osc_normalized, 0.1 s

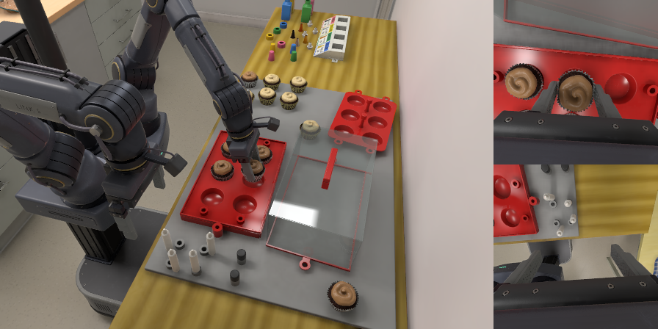R 379 -328 263, 0 0 -100, 0 -100 0, 110. L 510 -12 83, 26 0 -97, 0 -100 0, 58. Base. Camera 665 -670 800, -18 67 -72, 97 26 0

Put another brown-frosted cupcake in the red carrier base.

[0.000, 0.000, 0.000, 0.000, 0.000, 0.000, -1.00, -0.001, 0.000, -0.018, -0.007, -0.001, 0.000, -0.06, 0.000, 0.000, 0.000]
